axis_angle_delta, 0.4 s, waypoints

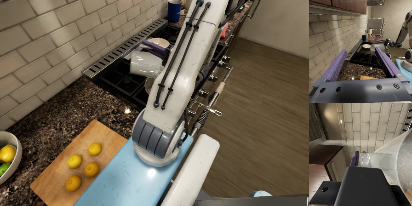R 545 -473 331, 99 8 13, 12 9 -99, 9. L 602 105 489, 27 -96 -8, -96 -27 11, 80. Camera 202 -59 678, 33 -47 -82, -81 -58 0

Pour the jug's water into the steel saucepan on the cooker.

right position: -0.9 -0.5 0.3; rotation: 0.45 -0.89 0.00 3.6; gripper: 0.0
left position: 0.0 0.0 0.0
